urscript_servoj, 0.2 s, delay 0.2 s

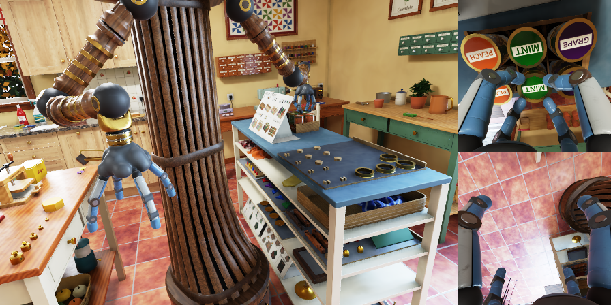R joints -62 -48 69 122 45 -98 -81, 376 -507 154, 0 0 -100, 0 100 0, 195, tips 0 -110 179, 109 0 179, 0 109 179, -109 0 179. L joints 68 38 52 73 -30 -98 -109, -12 907 125, 0 0 -100, -99 -14 0, 53, tips 0 35 178, 38 1 178, 0 -38 178, -38 1 178. Torso joints 642. Base. Camera 1030 -733 505, -71 62 -33, 68 73 -9
servoj([-1.0855, -0.8444, 1.2085, 2.1370, 0.7840, -1.7046, -1.4065]) # right
rq_move(0) # right
set_thumb([0.000, -0.110, 0.179]) # right
set_index([0.109, 0.000, 0.179]) # right
set_middle([0.000, 0.109, 0.179]) # right
set_ring([-0.109, 0.000, 0.179]) # right
servoj([1.1899, 0.6712, 0.9022, 1.2733, -0.5176, -1.7074, -1.9072]) # left
rq_move(186) # left
set_thumb([0.000, 0.035, 0.178]) # left
set_index([0.038, 0.001, 0.178]) # left
set_middle([0.000, -0.038, 0.178]) # left
set_ring([-0.038, 0.001, 0.178]) # left
set_torso([0.642])
set_base([0.000, 0.000, 0.0000])

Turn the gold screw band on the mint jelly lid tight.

servoj([-1.0856, -0.8446, 1.2086, 2.1385, 0.7840, -1.7057, -1.4053]) # right
servoj([1.1929, 0.6685, 0.9031, 1.2644, -0.5161, -1.7003, -1.9070]) # left
rq_move(181) # left
set_thumb([0.000, 0.041, 0.178]) # left
set_index([0.040, 0.000, 0.178]) # left
set_middle([0.000, -0.040, 0.178]) # left
set_ring([-0.040, 0.000, 0.178]) # left
